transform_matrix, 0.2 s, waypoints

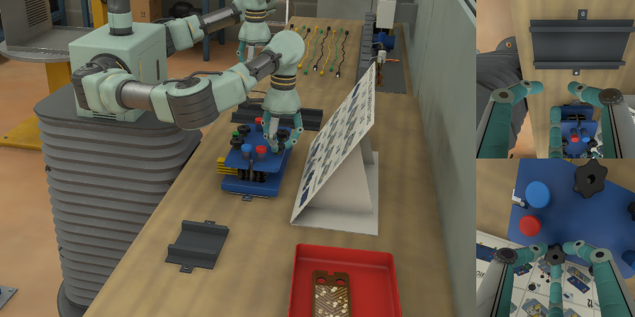R 504 -177 102, -3 -4 -100, 15 99 -4, 27, tips 0 -22 146, 19 10 146, -19 12 146. L 369 164 175, 0 -1 -100, 86 51 0, 43, tips 0 29 147, 26 -15 146, -25 -15 146. Base. Camera 687 -1395 692, -20 87 -46, 97 23 1
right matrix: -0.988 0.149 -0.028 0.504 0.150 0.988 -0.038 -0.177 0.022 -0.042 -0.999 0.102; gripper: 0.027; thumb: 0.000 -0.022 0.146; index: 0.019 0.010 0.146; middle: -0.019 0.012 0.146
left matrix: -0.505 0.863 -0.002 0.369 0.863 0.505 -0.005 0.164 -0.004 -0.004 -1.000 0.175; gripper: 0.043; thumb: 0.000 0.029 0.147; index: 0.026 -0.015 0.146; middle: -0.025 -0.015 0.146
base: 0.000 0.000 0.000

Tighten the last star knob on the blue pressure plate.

right matrix: -0.693 0.721 -0.030 0.505 0.721 0.691 -0.043 -0.176 -0.010 -0.052 -0.999 0.103; gripper: 0.012; thumb: 0.000 0.006 0.130; index: -0.019 -0.007 0.117; middle: 0.015 -0.011 0.120
left matrix: -0.505 0.863 -0.002 0.370 0.863 0.505 -0.005 0.164 -0.003 -0.004 -1.000 0.175; gripper: 0.044; thumb: 0.000 0.030 0.147; middle: -0.026 -0.015 0.146
